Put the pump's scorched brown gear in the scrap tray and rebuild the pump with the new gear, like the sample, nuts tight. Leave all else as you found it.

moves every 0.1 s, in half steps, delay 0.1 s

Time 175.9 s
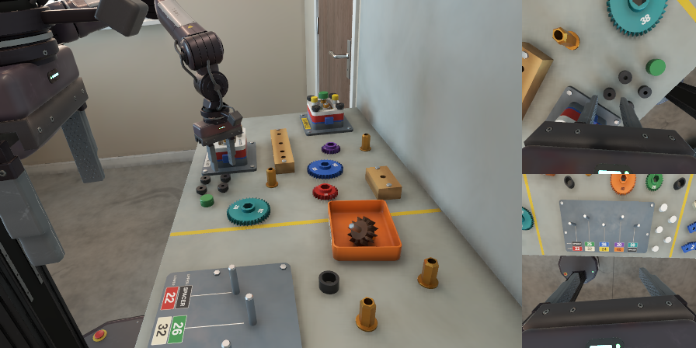C530 R455542318500600500514500401110e380462308 L466607457500600500417500445040e428505512

hold
hold
hold
hold
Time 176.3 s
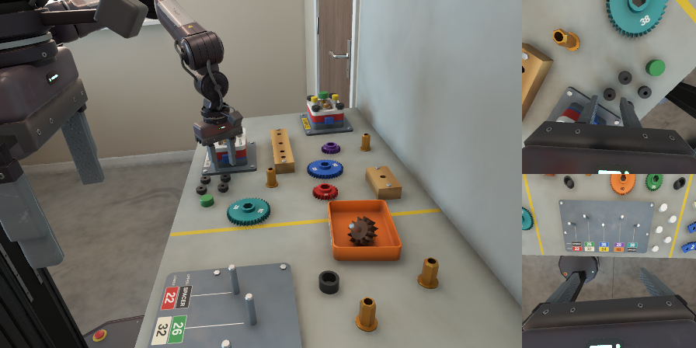C530 R455542317500600500514500401110e380462308 L466607457500600500416500445040e428505512

hold
L496520500
L494540501
L496540502
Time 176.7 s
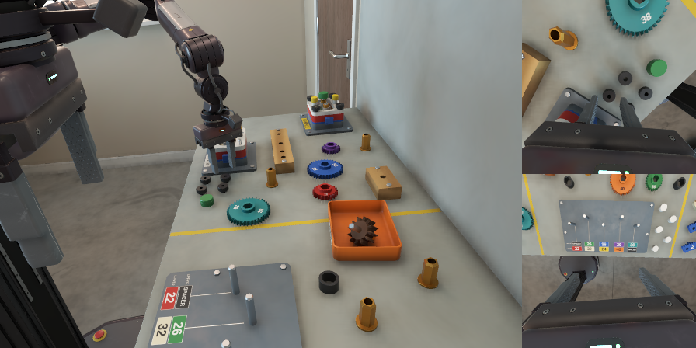C530 R455542317500600500514500401110e380462308 L466611457500600500416500445040e429508512

L499528503
L498520501
L496514502
hold
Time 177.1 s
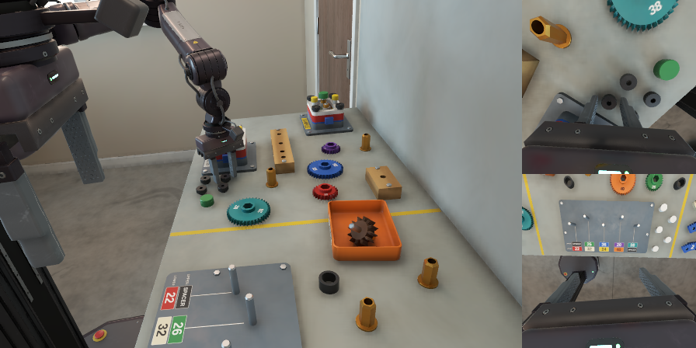C530 R455542317500600500514500401110e380462308 L466616457500600500416500445040e430511511

hold
L498500501500500500477
hold
hold
hold
